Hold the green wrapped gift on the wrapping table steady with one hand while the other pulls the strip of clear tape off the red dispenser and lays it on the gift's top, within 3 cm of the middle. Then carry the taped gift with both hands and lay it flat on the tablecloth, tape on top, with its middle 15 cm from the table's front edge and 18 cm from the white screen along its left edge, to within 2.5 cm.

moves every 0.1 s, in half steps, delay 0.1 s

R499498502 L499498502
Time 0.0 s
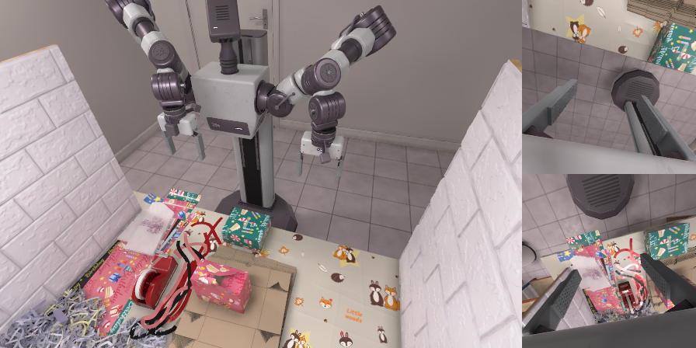C541 R435632429500600500594500465104e403531481 L540641405500600500406500534104e576550453

R499494502 L499494502
R498484503e501486498 L499482502e500486497
R499470504e500470497 L499468504e500470497
R499454504e500458497 L499454504e498456499
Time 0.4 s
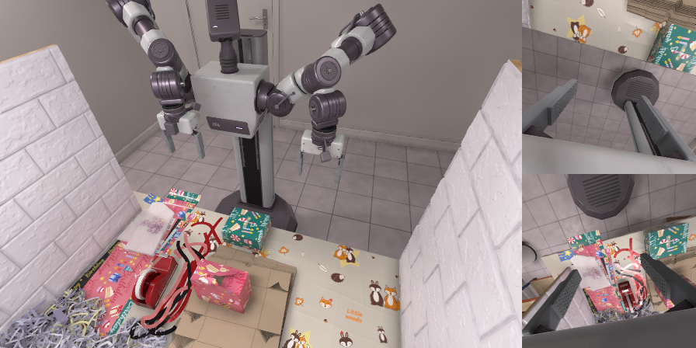C541 R435629429500600500594500465104e403528481 L540638405499600500406499534104e576548453

R500444503e502454501 L499444504e496450502
R499444502e503454502 L499444502e497450500
R499454502e501456498 L499452502e498456496
R499458502e501458496 L499458502e499458494
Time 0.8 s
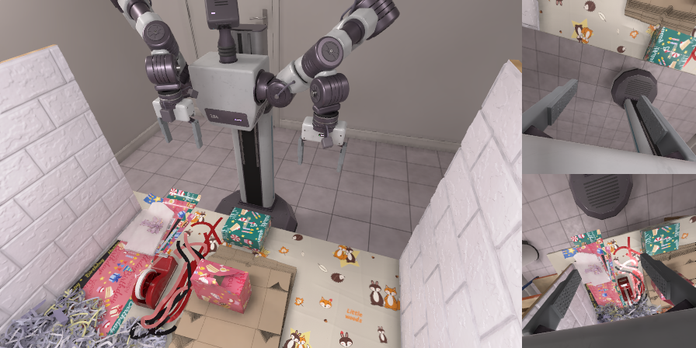C541 R435618429500600500594500465104e403518482 L540627405499600500406499534104e575538454

R499456502e501458496 L499456502e500456497
R498454503e501456498 L499452502e498454499
R499456504e501458498 L499454504e500456497
R499456504e501458496 L499456504e500458497
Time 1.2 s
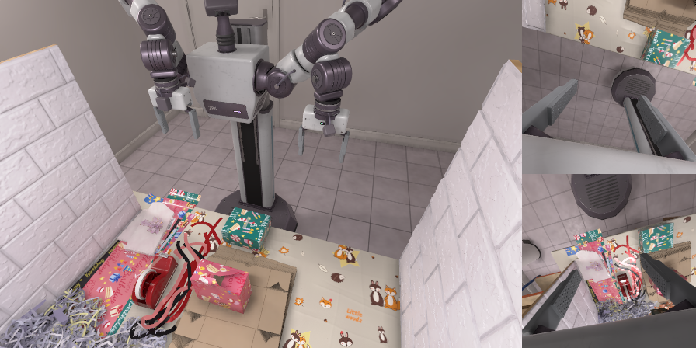C541 R435610429500600500594500465104e403511482 L540619405499600500406499534104e575531454

R499458502e501458496 L498458503e501458496
R499466502e502460491 L499464502e501462493
R499478502e501468488 L499476502e502472491
hold
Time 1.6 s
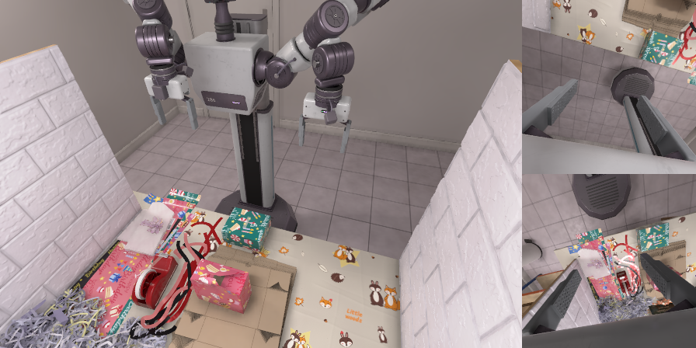C541 R435603429500600500594500465104e403503482 L540612405499600500406499534104e575522453

hold
hold
hold
hold
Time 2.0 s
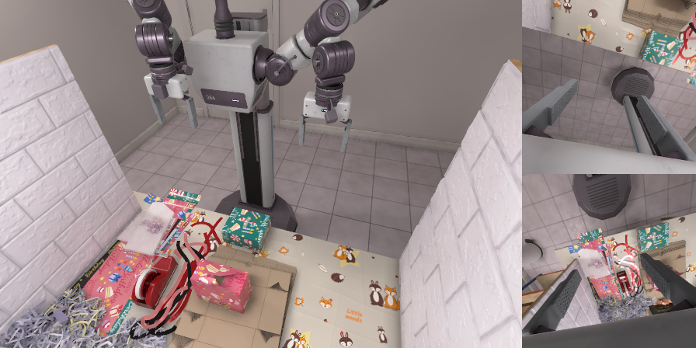C541 R435602429500600500594500465104e403501481 L540611405499600500406499534104e576521453

R519478515505504497460e488506493 L498504506498500506460
R540458527513508493460e474512487 L497510508498500516460
R559436541521512489460e476512486 L494516511495500526460
R566424552527514485464 L491518511492498529460
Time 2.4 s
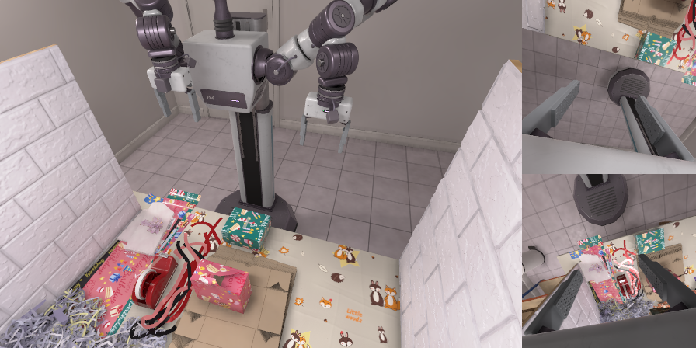C541 R440597432503600506592499462092e400502480 L539613405492600499406493534092e580524454

R566414562531514486500 L487518510491498531460
R559412567533514488500 L483516509492498532460
R548408571534514489500 L479514507492498532460
R539408574534512489500 L476514504492496529467
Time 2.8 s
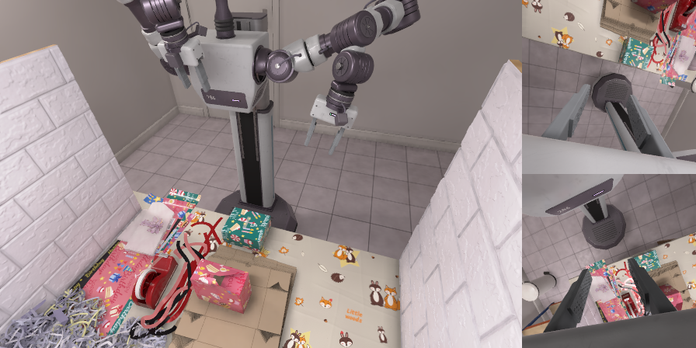C541 R453580444514596526588500452061e398502480 L537617407470595493410473534057e593540461

R526406577537512491500 L473510502492496529500
R515408578539512492500 L470508499491496531500
R500414574539512495500 L470508497491496531500
R487424569539512495500 L468508495492494532500
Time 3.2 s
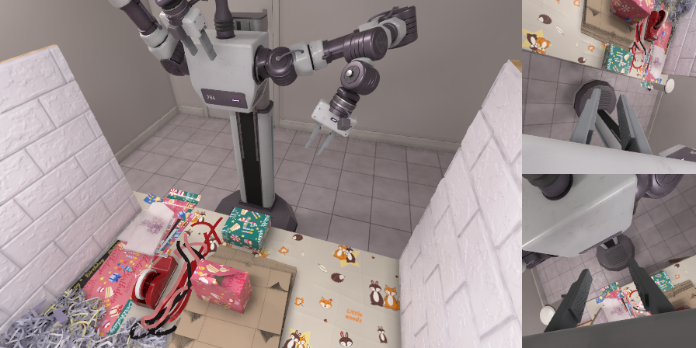C541 R458559460523584549583510445061e390506478 L531620406448584486418455534028e601555470

R472444555540516498500 L465506493492494532500
R463468540537518498500 L462506490494494531500
R463502524533524500500 L459508488495494532500
R469532511528528499500 L451510484497494533500
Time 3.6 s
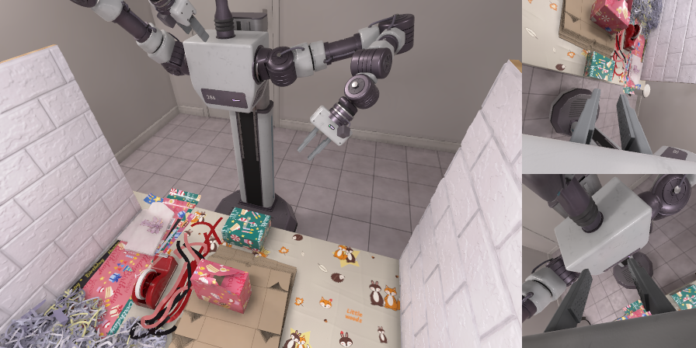C541 R452552469532569565575523438061e376519470 L523622404431570481429438533028e603560474

R477562500524532499500 L440512479500494533500
R487582494518534499500 L430516476504496531500
R497596495516536500500 L423522472506498525500
R507602498514538498500 L419524474510500520500
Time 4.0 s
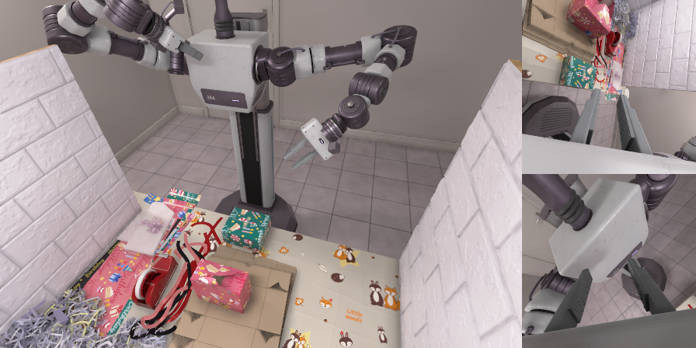C541 R449565468546560565561532428061e364541459 L512625399419555479441425530028e604566469

R514602498512538497500 L415526476511504511500
R521600496511538496500 L416526477513506506500
R526592493508538493500 L416528477514506498500
R530586488507538491500 L416528477512506491500
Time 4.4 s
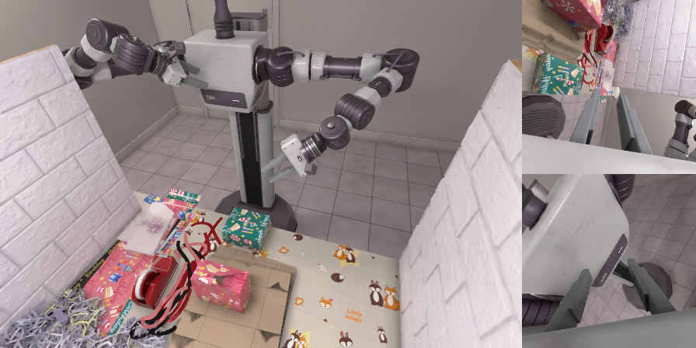C541 R453586466563554556541538417061e353568457 L495631394415551487448418524028e600577450

R533576480506538487500 L415528479511508486500
R535568472504538485500 L418530479510508480500
R537560463502538484500 L419530477509506476500e416540390
R537556456501538483500 L420530473504504475500e406528396
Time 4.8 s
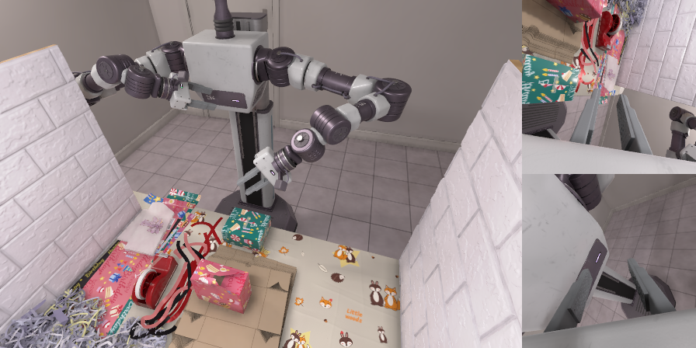C541 R461603460583544536519539410061e347591464 L475638388422562497439424520028e584592424

R536554444498538483500 L421530471501504473500e395518400
R534552435494538485500 L424532471499502472500e388506407
R531554425493538487500 L425532469496500469500e377500414
R527556417490538490500 L428532466493500469500e376490425
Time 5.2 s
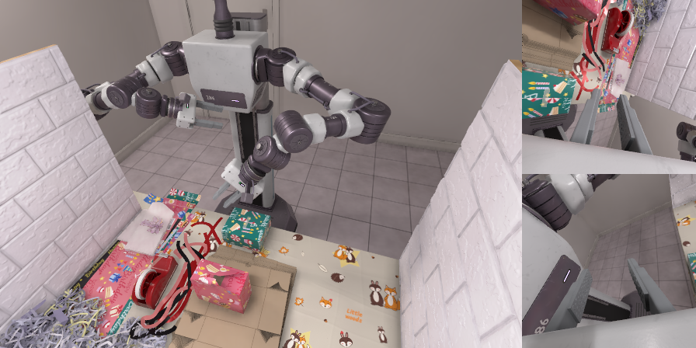C541 R467612449592535515501536407061e347602467 L461644382433574498427435521028e568594409

R522566410489538494500 L428534466492498468500e368488435
R517572407487538497500 L429534464489496469500
R512580407488536503500 L429534467486496469500
R508584409487534507500 L431536468483496469500
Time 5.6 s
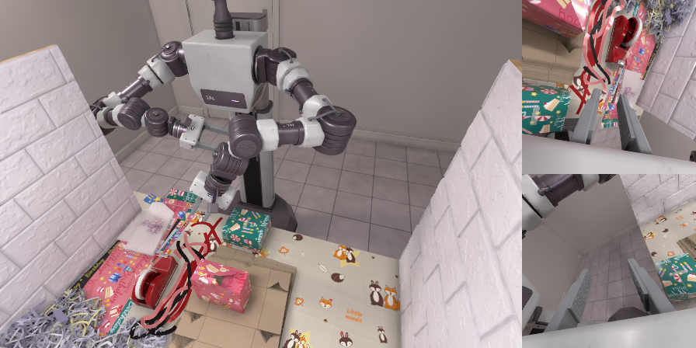C541 R472628428594532485475529408061e352618470 L445652374453588492413456524028e536591394

R503590416486530512500 L435536469481496472500
R501596422488528516500 L437536471480496474500
R498600428488524519500 L437536473480494474500
R496604433487522523500 L436536478479494476500
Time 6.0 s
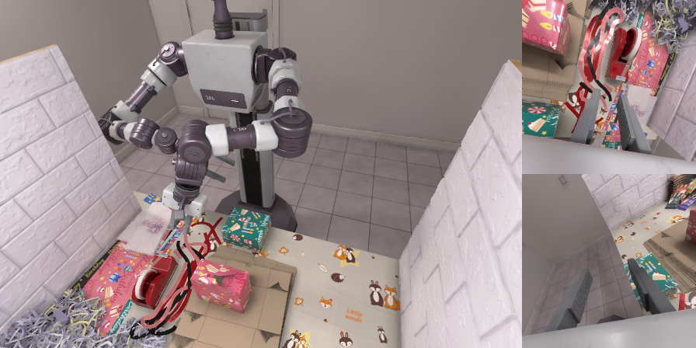C541 R472645414587537467457521412061e357626470 L433659368469593481407475526028e516589392

R492608443489520527500 L436536481477496477500
R491610450491516528500 L438536485476496479500
R492596461492512527500 L447528489478496483500
R494576472493508522500 L460520496481498488500
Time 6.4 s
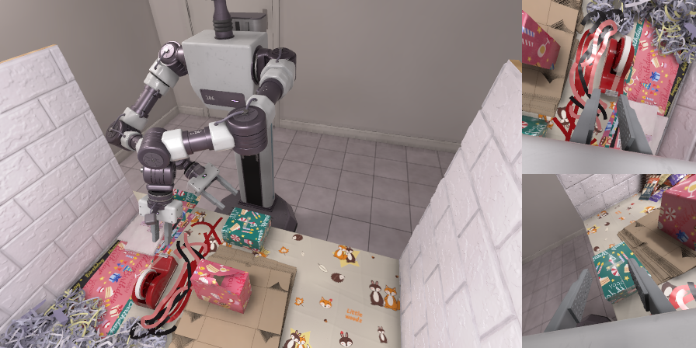C541 R470668401573550453443505418061e366636470 L418667364487592464403496525028e485589397

R498542486496504515500 L480510500489498494500
R501514493498502506500 L494504501
hold
R502500501 L503500502
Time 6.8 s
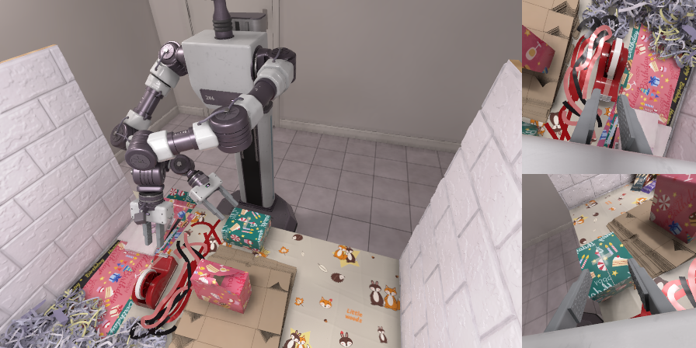C541 R469674399569553450441500419061e368638470 L415668364490591459403500525028e480590400

R502502501 L503504502
R507514495 L500520500
R513528490500502500500 L500538497
R513532490 L498548496e488524509
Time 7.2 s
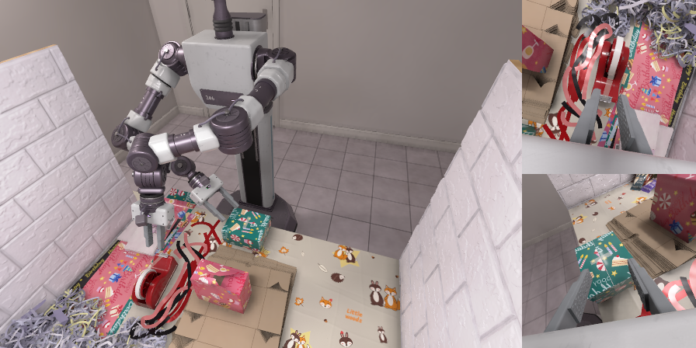C541 R471677398569553450441500419061e370639470 L415673363490591460403500525028e479592400

R509528495 L499546494
R506520499 L498528499
R502516501
R500516503
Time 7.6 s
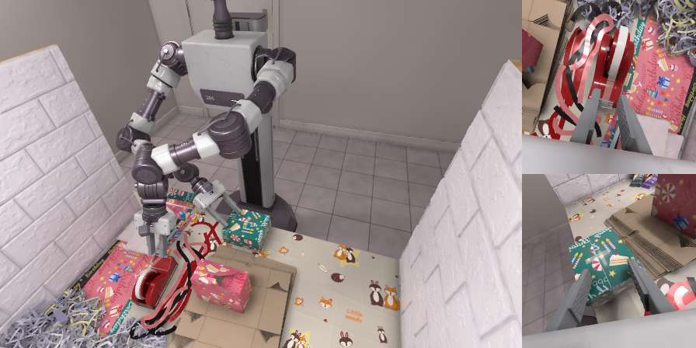C541 R472680397569552449441500420060e371641471 L414679363490591459403500525028e478595401

hold
hold
hold
hold
hold
